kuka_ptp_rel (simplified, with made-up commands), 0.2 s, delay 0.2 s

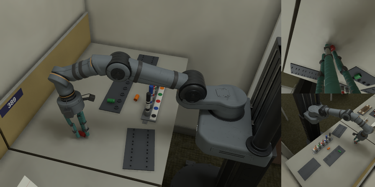R joints -13 1 67 47 -23 93 -95, 644 157 778, -21 4 -98, 95 -21 -22, 35. Torso joints 673. Base. Camera 223 851 1705, 17 -73 -66, -97 -26 3

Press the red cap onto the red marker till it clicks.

PTP_REL {A1 0.00, A2 0.00, A3 0.05, A4 0.02, A5 0.04, A6 -0.09, A7 0.03}
GRIP(21.5)
